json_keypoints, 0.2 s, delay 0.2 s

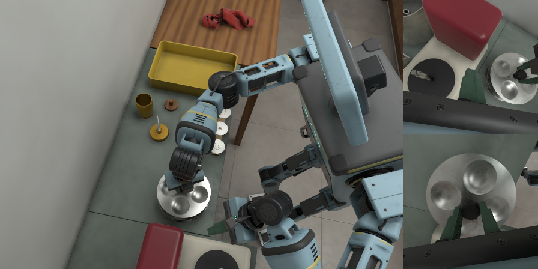R 558 52 128, 0 -2 -100, -99 -14 1, 31. L 505 223 222, 64 -1 -77, -1 -100 1, 0. Base. Camera 627 397 1107, -14 -47 -87, -98 18 6
{"right": {"points": [558.9, 53.9, 247.5, 583.8, 55.2, 127.4, 532.9, 47.9, 127.7]}, "left": {"points": [427.4, 224.1, 313.4, 504.5, 212.6, 221.6, 504.7, 232.6, 221.4]}, "base": [0.0, 0.0, 0.000]}

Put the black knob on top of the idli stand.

{"right": {"points": [556.2, 55.6, 242.5, 589.0, 49.1, 122.5, 523.2, 59.3, 122.4]}, "left": {"points": [427.7, 224.5, 313.2, 504.7, 212.9, 221.3, 504.9, 232.9, 221.2]}, "base": [-0.1, -0.1, 0.000]}
